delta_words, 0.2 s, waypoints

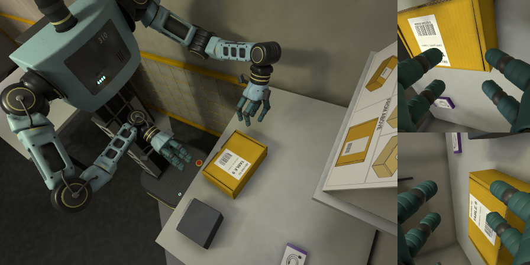R -205 690 334, 69 41 -60, -31 91 26, 49, tips 19 -33 131, 19 33 131, -19 32 132, -19 -33 131. L 33 674 472, -27 88 -38, 75 44 49, 40, tips 19 28 131, 19 -28 131, -19 -28 131, -19 28 131. Base. Camera 854, -19 82 54, 98 22 0

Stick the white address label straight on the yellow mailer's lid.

done
